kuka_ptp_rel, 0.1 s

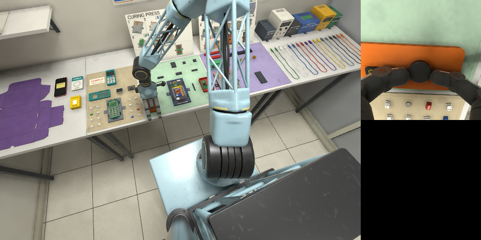R joints 24 47 45 125 -63 35 -103, 570 129 19, 1 1 -100, -99 13 -1, 30, tips 0 -29 158, 30 112 167, 0 24 160, -30 112 167. Torso joints 502. Base. Camera -2 178 831, 42 -18 -89, -39 -92 0

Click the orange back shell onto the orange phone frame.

PTP_REL {A1 0.42, A2 -0.44, A3 0.58, A4 0.08, A5 0.65, A6 0.35, A7 -0.51}
GRIP(15.3)
SET_index({index_x 0.0, index_y -1.4, index_z 0.4})
SET_middle({middle_x 0.0, middle_y -1.5, middle_z -0.1})
SET_ring({ring_x 0.0, ring_y -1.4, ring_z 0.4})
